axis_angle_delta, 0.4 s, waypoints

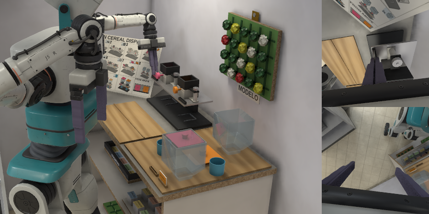R 301 -346 380, 0 0 -100, 0 100 0, 128. L 168 704 163, 21 -27 -94, 77 63 0, 2. Base. Camera 752 -1325 908, -24 88 -40, 96 27 2

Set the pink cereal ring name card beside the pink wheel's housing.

right position: 0.0 0.1 0.0
left position: 0.0 0.1 -0.1; rotation: 0.94 0.12 0.33 0.3; gripper: 1.4
base: 0.0 0.0 0.0
